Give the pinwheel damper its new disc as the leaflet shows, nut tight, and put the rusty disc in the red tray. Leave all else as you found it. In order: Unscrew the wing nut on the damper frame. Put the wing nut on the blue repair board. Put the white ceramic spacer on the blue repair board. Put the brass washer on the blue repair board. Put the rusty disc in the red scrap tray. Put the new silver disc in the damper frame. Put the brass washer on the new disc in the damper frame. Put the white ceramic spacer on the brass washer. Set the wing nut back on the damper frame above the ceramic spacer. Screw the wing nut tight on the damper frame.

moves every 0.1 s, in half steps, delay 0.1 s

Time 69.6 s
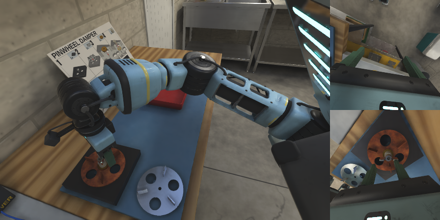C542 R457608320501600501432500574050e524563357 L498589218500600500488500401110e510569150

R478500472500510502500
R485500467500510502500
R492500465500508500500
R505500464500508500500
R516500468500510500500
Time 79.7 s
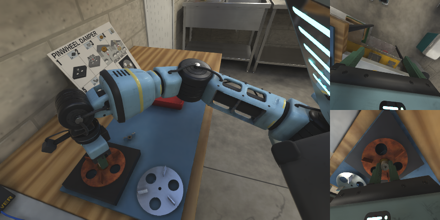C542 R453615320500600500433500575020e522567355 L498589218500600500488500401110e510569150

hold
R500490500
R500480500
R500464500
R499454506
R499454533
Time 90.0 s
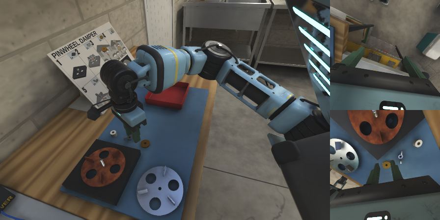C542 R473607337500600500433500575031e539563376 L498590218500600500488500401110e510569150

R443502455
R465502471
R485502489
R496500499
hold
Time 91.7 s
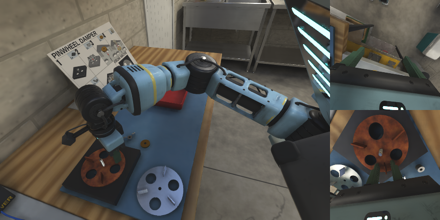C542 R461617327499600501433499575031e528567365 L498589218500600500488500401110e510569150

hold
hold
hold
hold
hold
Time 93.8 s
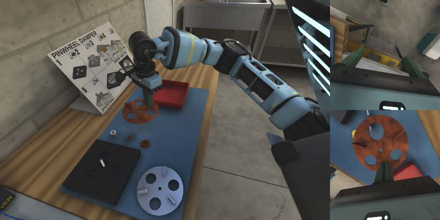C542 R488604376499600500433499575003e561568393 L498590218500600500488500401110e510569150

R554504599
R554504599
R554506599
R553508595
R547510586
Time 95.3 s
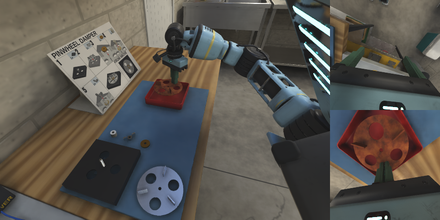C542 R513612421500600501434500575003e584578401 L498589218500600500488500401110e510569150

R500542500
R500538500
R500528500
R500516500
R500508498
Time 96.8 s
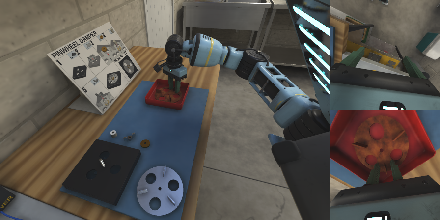C542 R513622421500600500434500575031e586581401 L498590218500600500488500401110e510569150

R500478500
R500462498
R501450494500498500500
R497446468500496500500e493482497
R492448436500492498500e493478495
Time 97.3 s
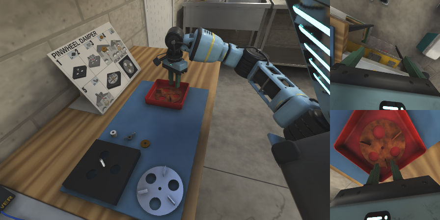C542 R513614420500600500433500575031e585579401 L498589218500600500488500401110e510569150

R488460406502488498500
R489478392503486497500
R487490384503484497500
R487496382501482496500
R487498382501480496500
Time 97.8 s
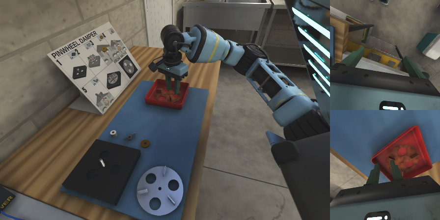C542 R510606393501600503425499566031e582576400 L498589218500600500488500401110e510569150

R485500383502480498500e459480488
R485500383502480498500e454476485
R487500382502480498500e446468479
R487502384503480497500
R485502385503480497500
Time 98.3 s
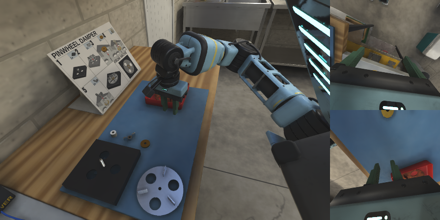C542 R506606362503600506414500551031e571570396 L498590218500600500488500401110e510569150

R485502383502480498500
R485502383502482498500
R487502382502484498500e425468447
R487504384502488498500e428466440
R488506396500492500500e434478441
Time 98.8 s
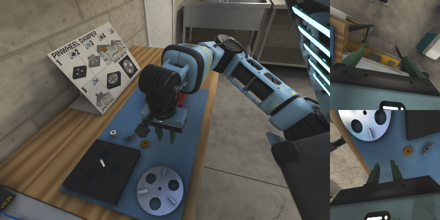C542 R502606331504599510407500536031e551562385 L498589218500600500488500401110e510569150

R489510410500494500500e443488447
R492514432e458492458
R494518452e473494471
R497512476e487500486
hold
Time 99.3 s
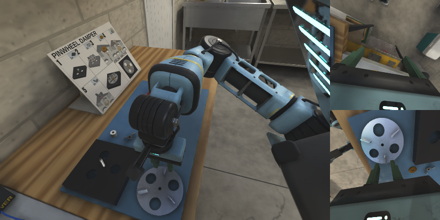C542 R500610312504599511405500532031e537558372 L498590218500600500488500401110e510569150

R500500500
hold
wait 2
R499524506498500500500
R498546511
R498552509498498500500
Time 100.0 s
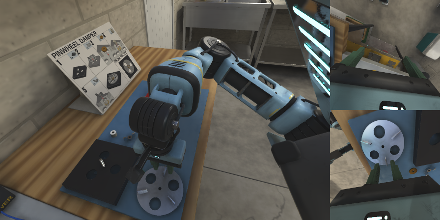C542 R500612312504599510405500532031e537559372 L498589218500600500488500401110e510569150

R498540502
R500526500
R500514500
hold
hold
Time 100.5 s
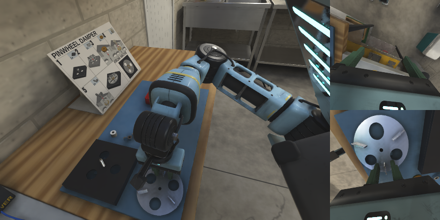C542 R499621313504599509405500532031e536564374 L498589218500600500488500401110e510569150

R500500500500500502470
hold
hold
hold
hold
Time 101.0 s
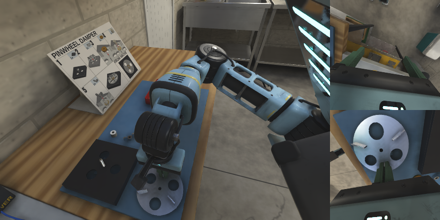C542 R499621313503600510405500531003e536564374 L498589218500600500488500401110e510569150

hold
R500490500
R500480500
R500464500
R496454501498502500500e507474496
R477442507496512501500
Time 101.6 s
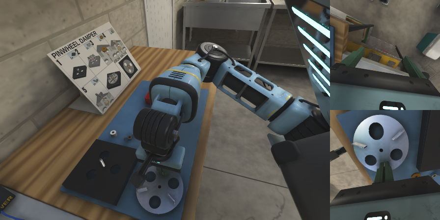C542 R499618313503599510405500532003e537563374 L498590218500600500488500401110e510569150

R454440516494522501500
R427456524493534504500
R408478530493540504500
R403492533493542504500
R403496533493542506500
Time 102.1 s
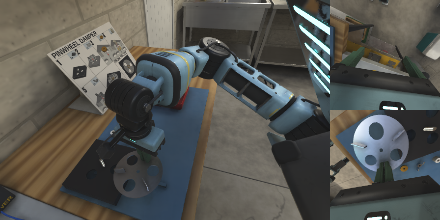C542 R485606318503600504415501553003e536559371 L498590218500600500488500401110e510569150

R413498531495536507500e476504473
R424500527497526505500e477500470
R439500521499514504500
R454500514
R475500507
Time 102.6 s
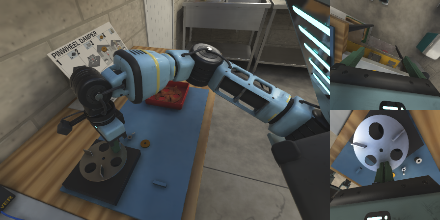C542 R463605326501600500433501574003e529560364 L498589218500600500488500401110e510569150

hold
R500498500
hold
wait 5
R502504500498502500500
R504512501
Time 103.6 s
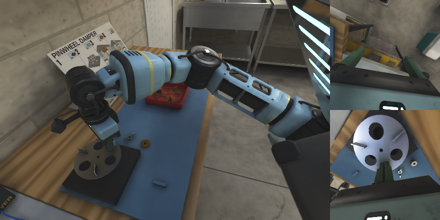C542 R460606327500600500433500574003e528561362 L498590218500600500488500401110e510569150

R504512501
R500508500
R500504500
R500508500
R500516500
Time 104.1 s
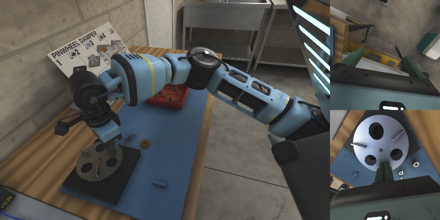C542 R460609327500600500434500575003e528562363 L498590218500600500488500401110e510569150

R500526500
R500532500
R500532500
R500522500
R500510500
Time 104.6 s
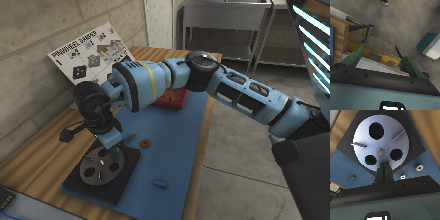C542 R460616327500600500434500575003e528565364 L498590218500600500488500401110e510569150

R500502500
hold
hold
R500500500500502500528
hold
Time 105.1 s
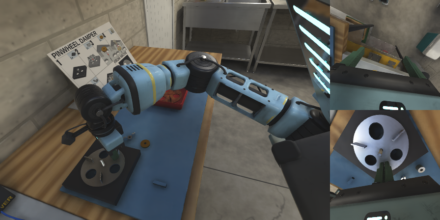C542 R460618327500600500434500575003e528566365 L498589218500600500488500401110e510569150

R500500500500500500500
hold
R500498500
R500490500
R500478498
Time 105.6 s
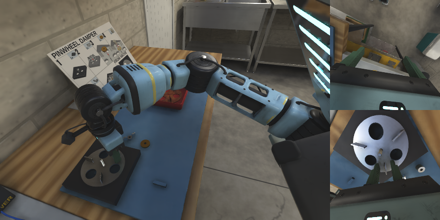C542 R460617327500600500434500575031e528566365 L498590218500600500488500401110e510569150

R502468498
R514462509500500500516
R537460531
R560470549e553484558
R577488561e567494572
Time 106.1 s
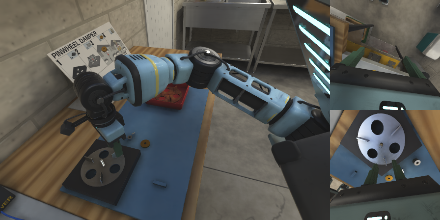C542 R464609330500600500434500575046e531563367 L498590218500600500488500401110e510569150

R576510559e569510571
R566526551e562516560
R547538537
R525540521
R510534508
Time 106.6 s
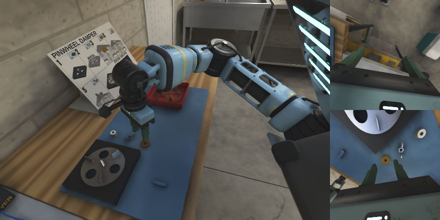C542 R482612343499600500434500575047e547564384 L498589218500600500488500401110e510569150

R502518502
hold
hold
hold
hold
R498514500
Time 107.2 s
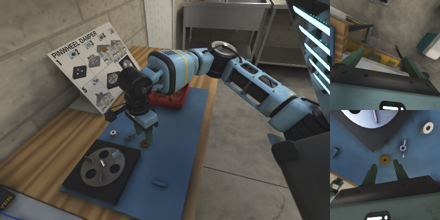C542 R483616344500600500434500575047e548567385 L498590218500600500488500401110e510569150

R498528500500498500500
R498536500
R500536500
R500526500
R500514500
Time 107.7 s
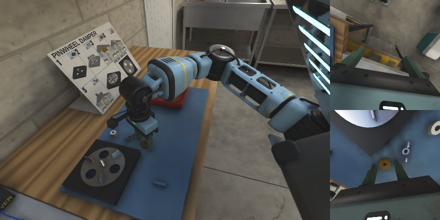C542 R483624344500600500433500575047e548569385 L498590218500600500488500401110e510569150

R500506500
R500502500
hold
R500500500500500500460
R500500500500500500460
R500500500500500500461
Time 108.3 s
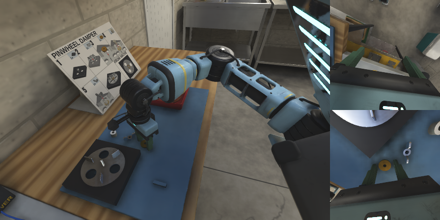C542 R483625344500600500433500575040e548570386 L498589218500600500488500401110e510569150

hold
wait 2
R500496500
R500490500
R500482500
R500472498
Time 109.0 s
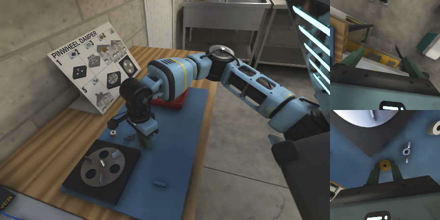C542 R483624344500600500434500575031e548570386 L498590218500600500488500401110e510569150

R495446495
R488422490e490462482
R470416474
R448428456
R428456442
